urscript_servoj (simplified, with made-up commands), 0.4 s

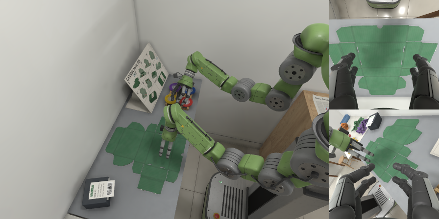R joints 25 -1 59 46 102 -135 95, 553 -212 196, 20 74 -64, 63 -60 -50, 40, tips 18 -28 146, 18 28 147, -18 28 147, -18 -28 147. L joints -21 12 29 74 54 -142 -14, 539 28 126, 9 0 -100, -1 100 0, 126, tips 18 74 147, 18 -74 147, -18 -74 147, -18 74 147. Torso joints 764. Base. Camera 397 528 1016, 19 -61 -77, -96 -29 -1
right: servoj([0.4372, -0.0210, 1.0274, 0.8064, 1.7846, -2.3597, 1.6584])
right: rq_move(175)
right: set_thumb([0.018, -0.028, 0.146])
right: set_index([0.018, 0.028, 0.147])
right: set_middle([-0.018, 0.028, 0.147])
right: set_ring([-0.018, -0.028, 0.147])
left: servoj([-0.3648, 0.2086, 0.5009, 1.2992, 0.9432, -2.4855, -0.2371])
left: rq_move(0)
left: set_thumb([0.018, 0.074, 0.147])
left: set_index([0.018, -0.074, 0.147])
left: set_middle([-0.018, -0.074, 0.147])
left: set_ring([-0.018, 0.074, 0.147])
set_torso([0.764])
set_base([0.000, 0.000, 0.0000])

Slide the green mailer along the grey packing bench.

right: servoj([0.4344, -0.0403, 1.0419, 0.8202, 1.7867, -2.3622, 1.6666])
right: rq_move(174)
right: set_thumb([0.018, -0.028, 0.147])
left: servoj([-0.3612, 0.1939, 0.5110, 1.3120, 0.9522, -2.4947, -0.2329])
set_base([0.019, -0.029, 0.0414])
